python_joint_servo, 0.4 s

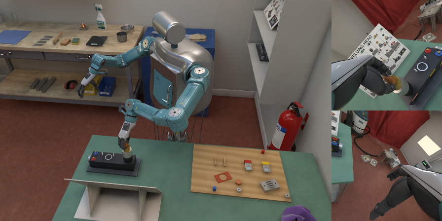R joints 29 47 -16 118 40 -90 31, 472 -315 249, 0 0 -100, 100 0 0, 96, tips 15 -12 123, 21 106 124, 4 106 125. L joints 83 35 -97 111 44 -95 113, 477 174 198, 0 -1 -100, -82 -57 0, 28, tips 15 -25 124, 24 -68 126, 7 -68 126. Torso joints 448. Base. Camera 866 1157 1283, -43 -64 -64, -83 56 -1
right.servo_j([0.510, 0.821, -0.275, 2.067, 0.701, -1.569, 0.535])
right.gripper.move(0.096)
right.move_thumb(0.015, -0.012, 0.123)
right.move_index(0.021, 0.106, 0.124)
right.move_middle(0.004, 0.106, 0.125)
left.servo_j([1.446, 0.611, -1.694, 1.936, 0.769, -1.666, 1.980])
left.gripper.move(0.028)
left.move_thumb(0.015, -0.025, 0.124)
left.move_index(0.024, -0.068, 0.126)
left.move_middle(0.007, -0.068, 0.126)
torso.move(0.448)
base.move(0.000, 0.000, 0.000)

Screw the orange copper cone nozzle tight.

right.servo_j([0.509, 0.821, -0.274, 2.065, 0.702, -1.567, 0.534])
left.servo_j([1.426, 0.550, -1.667, 1.875, 0.807, -1.776, 2.089])
left.move_thumb(0.015, -0.025, 0.125)
